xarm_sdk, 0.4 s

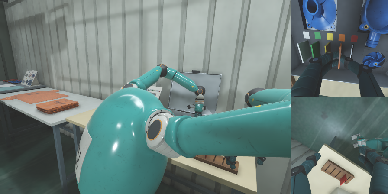R 328 -303 153, 0 0 -100, -96 28 0, 96, tips 0 -57 146, 12 56 147, -12 56 147. L 546 179 63, -2 -12 -99, 81 58 -9, 0, tips 0 9 145, 12 -6 146, -12 -7 146. Base. Camera -191 -605 511, 37 89 -25, 92 -38 1
right.set_servo_cartesian([328.4, -302.8, 153.0, 179.7, 0.0, -106.3])
right.set_gripper_position(648)
right.move_thumb(0.0, -57.3, 145.5)
right.move_index(11.5, 55.9, 146.6)
right.move_middle(-11.5, 56.2, 146.5)
left.set_servo_cartesian([545.8, 179.3, 63.0, -175.0, 4.6, 125.8])
left.set_gripper_position(0)
left.move_thumb(0.0, 8.7, 144.8)
left.move_index(11.5, -6.3, 146.3)
left.move_middle(-11.5, -6.9, 145.9)
base.move(0.0, 0.0, 0.0)

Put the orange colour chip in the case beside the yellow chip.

right.set_servo_cartesian([328.6, -303.1, 152.8, 179.7, 0.0, -106.3])
right.set_gripper_position(650)
right.move_thumb(0.0, -57.9, 145.5)
right.move_index(11.5, 56.7, 146.5)
right.move_middle(-11.5, 56.5, 146.5)
left.set_servo_cartesian([548.6, 174.6, 53.4, -174.9, -1.7, 125.8])
left.move_thumb(0.0, -10.2, 134.8)
left.move_index(11.5, 10.3, 138.2)
left.move_middle(-11.5, 7.2, 138.7)
base.move(-0.1, 0.1, 0.0)
